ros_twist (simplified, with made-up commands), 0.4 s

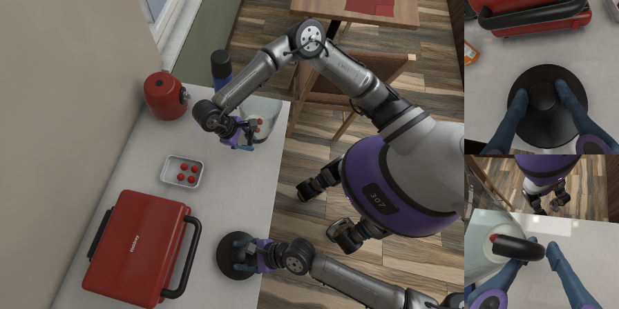R 456 -381 1051, -49 31 -82, 74 64 -20, 17. L 674 -106 954, 64 -37 -67, -50 -86 0, 49. Camera 658 -131 1725, -18 -34 -92, -85 52 -3

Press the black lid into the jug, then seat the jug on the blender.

right_twist: {linear: {x: 0.065, y: 0.011, z: 0.001}, angular: {x: -0.01, y: -0.01, z: -0.71}}
right_gripper: {position: 0.000}
left_twist: {linear: {x: 0.000, y: 0.000, z: 0.000}, angular: {x: 0.00, y: 0.00, z: 0.00}}
left_gripper: {position: 0.039}
